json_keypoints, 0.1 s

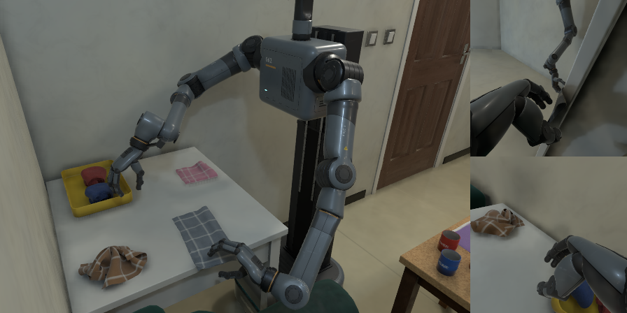R 678 -51 881, 0 10 -100, 100 5 1, 42, tips 17 18 123, 26 76 125, 6 76 125, -15 76 121. L 532 292 781, 64 -64 -41, 0 54 -84, 51, tips 17 -13 123, 27 -80 124, 6 -81 125, -16 -81 121. Base. Camera 861 925 1477, -46 -76 -46, -86 51 0
{"right": {"points": [677.5, -63.0, 1000.3, 646.8, -52.6, 880.7, 708.4, -49.4, 881.1], "thumb": [16.7, 17.8, 123.4], "index": [26.2, 76.1, 124.7], "middle": [5.6, 75.8, 124.8], "ring": [-15.2, 76.0, 121.1]}, "left": {"points": [454.3, 369.6, 830.7, 531.7, 311.8, 751.0, 531.4, 273.0, 810.9], "thumb": [16.7, -12.7, 123.2], "index": [26.6, -80.4, 124.5], "middle": [5.6, -80.8, 124.6], "ring": [-15.6, -81.0, 120.8]}, "base": [0.0, 0.0, 0.000]}

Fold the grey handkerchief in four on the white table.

{"right": {"points": [677.3, -62.9, 1000.5, 646.5, -52.5, 880.9, 708.3, -49.3, 881.3], "thumb": [16.3, 17.3, 123.4], "index": [26.5, 76.2, 124.7], "middle": [5.6, 75.5, 124.7], "ring": [-15.5, 76.1, 121.1]}, "left": {"points": [460.5, 355.6, 830.5, 538.0, 297.9, 751.0, 537.8, 259.1, 810.6], "thumb": [16.8, -13.0, 123.2], "index": [26.5, -80.6, 124.5], "ring": [-15.5, -80.6, 120.8]}}
